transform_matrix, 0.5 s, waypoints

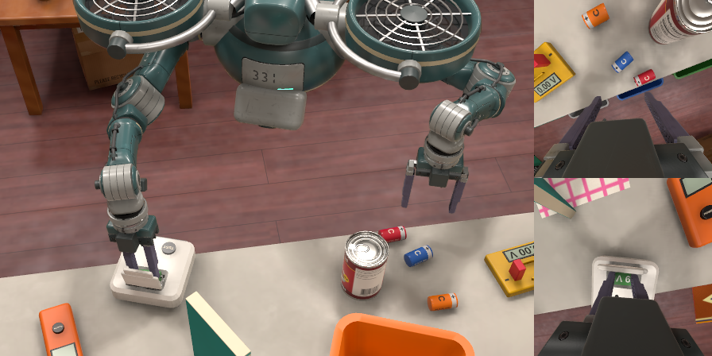R 505 -186 64, 14 10 -99, -3 -99 -11, 29. L 290 334 109, 0 0 -100, 0 -100 0, 80. Camera 1251 162 1264, -64 -10 -76, -15 99 0
right matrix: 0.990 -0.033 0.135 0.505 -0.047 -0.994 0.101 -0.186 0.131 -0.106 -0.986 0.064; gripper: 0.029
left matrix: 1.000 0.000 0.000 0.290 0.000 -1.000 0.000 0.334 0.000 0.000 -1.000 0.109; gripper: 0.080

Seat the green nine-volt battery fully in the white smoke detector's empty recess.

right matrix: 0.989 -0.035 0.143 0.505 -0.049 -0.994 0.098 -0.188 0.138 -0.104 -0.985 0.050
